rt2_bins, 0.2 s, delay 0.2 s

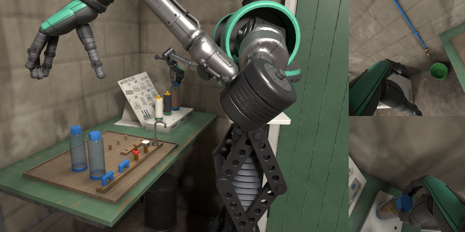R 298 -782 218, 0 -1 -100, -47 -88 1, 36, tips 13 22 124, 24 72 126, 6 73 125, -10 40 61, -21 39 55. L 418 426 462, 0 0 -100, -100 0 0, 96, tips 15 12 123, 21 -106 124, 4 -106 125, -13 -107 122, -28 -104 102. Base. Camera 173 944 542, 7 -95 -30, -100 -8 1

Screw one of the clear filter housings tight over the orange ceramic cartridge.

0 128 128 128 128 128 209 147 128 131 128 128 125 128 128 126 128 128 128 132 128 127 131 128 128 128 128 128 128 0 128 128 128 128 128 128 128 128 128 128 128 128 128 128 128 128 128 128
